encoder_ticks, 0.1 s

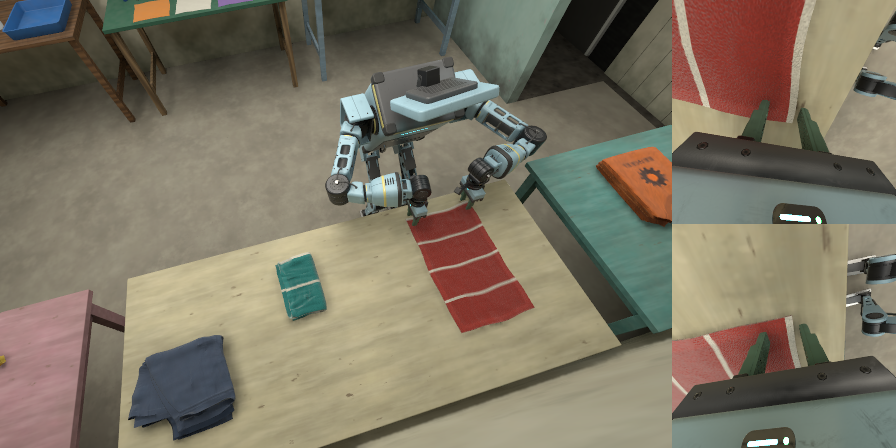R joints 118 34 -81 110 -96 96 -14, 488 -127 823, 5 0 -100, -100 1 -5, 43. L joints 117 34 -81 112 83 -97 -15, 484 125 824, 6 1 -100, -100 2 -6, 41. Torso joints 292. Base. Camera 1089 -595 2000, -49 11 -86, 28 96 -4
3389,2438,1122,3304,955,3141,1889,43,3385,2434,1127,3317,2994,947,1883,41,292,0,0,2048

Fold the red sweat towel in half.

3384,2438,1119,3303,948,3135,1887,43,3378,2434,1125,3317,2987,952,1882,41,292,0,0,2048
